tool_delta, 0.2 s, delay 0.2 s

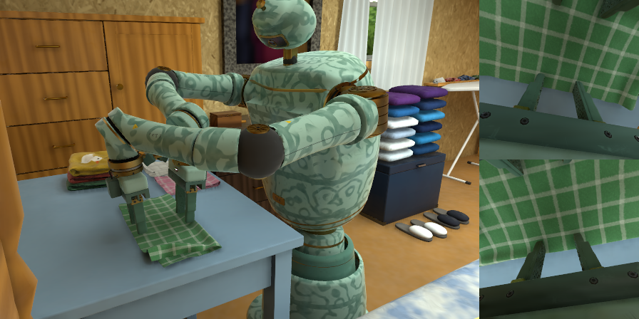R -130 361 751, -8 100 -4, -51 0 86, 46. L -225 360 700, 8 100 3, 50 -1 -87, 46. Base. Camera 1204, 0 30 95, 100 1 0

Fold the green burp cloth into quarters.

R499500510500499500500 L500500511501501500500 B500500500
